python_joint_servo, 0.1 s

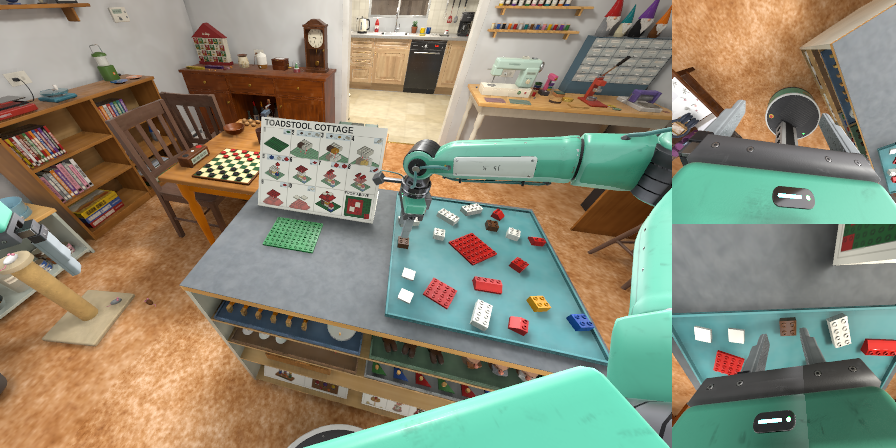R joints 107 54 -117 104 -83 74 -25, 578 -314 86, 1 1 -100, 95 -31 0, 46. L joints 110 77 -86 124 107 -106 73, 419 378 263, 0 0 -100, 39 -92 0, 110. Torso joints 625. Base. Camera 135 -17 561, 71 -16 -68, -22 -98 0
right.servo_j([1.873, 0.936, -2.051, 1.808, -1.450, 1.294, -0.442])
right.gripper.move(0.046)
left.servo_j([1.919, 1.343, -1.507, 2.167, 1.869, -1.856, 1.267])
left.gripper.move(0.110)
torso.move(0.625)
base.move(0.000, 0.000, 0.000)

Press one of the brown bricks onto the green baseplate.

right.servo_j([1.862, 0.935, -2.058, 1.803, -1.467, 1.277, -0.328])
left.servo_j([1.919, 1.347, -1.507, 2.169, 1.871, -1.860, 1.267])
